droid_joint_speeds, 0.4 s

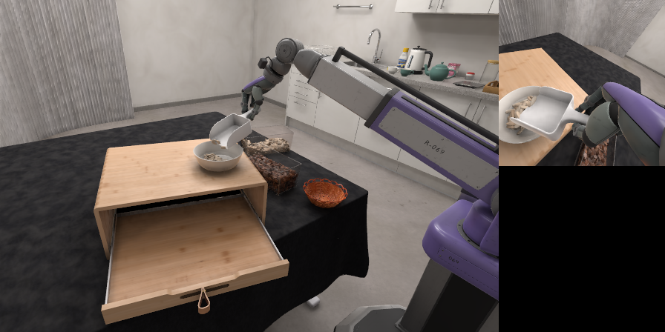R joints 71 111 170 7 -78 19, 326 -653 307, 27 15 -95, 12 -99 -12, 12, tips 15 32 121, 24 61 123, 6 57 122, -8 29 64, -17 31 57. Torso joints 520. Camera 849 60 594, -53 -70 -47, -81 58 4

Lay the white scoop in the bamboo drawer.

[0.26, -0.20, -0.065, 0.78, 0.27, -0.12, 1.00, 0.000, 0.000, 0.000, 0.000, 0.000, 0.000, 0.000, 0.000, 0.000, 0.000, 0.000, 0.000, 0.000, 0.000, 0.000, 0.000]
